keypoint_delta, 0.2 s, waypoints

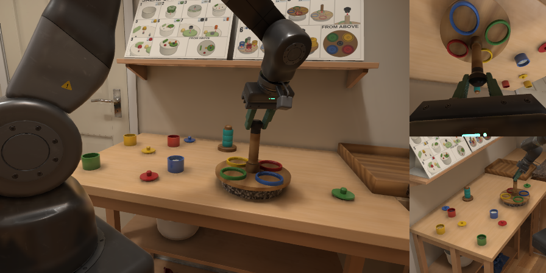R 143 127 636, -10 84 53, -98 1 -19, 36. Base. Camera 1168, 1 25 97, 100 -3 0

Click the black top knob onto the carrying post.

R500497502489503495511502499 B500500500
